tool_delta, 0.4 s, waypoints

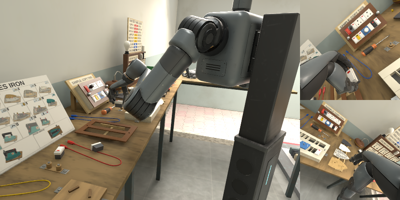R 227 232 1361, 1 100 -1, -88 2 47, 96, tips 17 -13 122, 29 106 123, 6 107 125, -18 107 121. L -153 333 1011, 0 100 -1, 96 -1 -28, 40, tips 17 -14 124, 26 -71 125, 6 -70 125, -14 -42 56. Base. Camera 463, 2 30 95, 100 -6 0

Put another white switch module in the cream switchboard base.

R500500500500500500500t500500500i500500500m500500500r500500500 L615534505500500499485t503479497i499509498m500511497r500500500 B500500500
